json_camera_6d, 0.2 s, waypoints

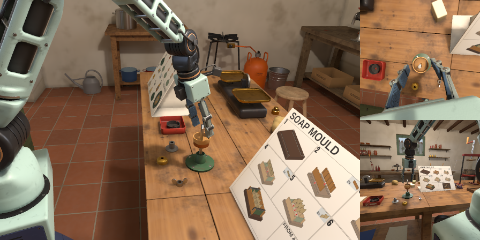R 70 17 872, 24 78 58, 49 42 -77, 69. Camera 577, 3 -88 -47
{"arm": {"position": [0.070, 0.017, 0.872], "rotation": [0.839, -0.466, 0.281, 0.489, 0.418, -0.766], "gripper": 0.069}}

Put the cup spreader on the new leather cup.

{"arm": {"position": [0.062, -0.014, 0.863], "rotation": [0.840, -0.464, 0.280, 0.489, 0.427, -0.761], "gripper": 0.069}}
